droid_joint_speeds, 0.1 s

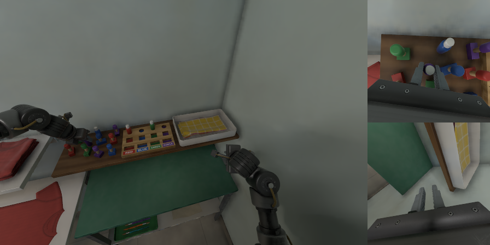R joints 11 2 -4 124 -40 -94 137, 534 -205 1084, 67 -4 -74, 74 -3 67, 18. L joints 82 61 -95 83 -53 -13 111, 626 508 1091, 45 2 -89, 5 -100 0, 26. Torso joints 942. Base. Head 0 41. Camera 134 0 1646, 75 0 -66, 0 -100 0

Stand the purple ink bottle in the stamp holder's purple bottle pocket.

[-0.01, 0.00, 0.00, 0.01, 0.00, 0.00, 0.00, 0.83, 0.11, 0.04, 0.05, 0.06, -0.15, 0.01, 0.03, 0.82, 0.000, 0.000, 0.000, 0.00, 0.00, 0.00]
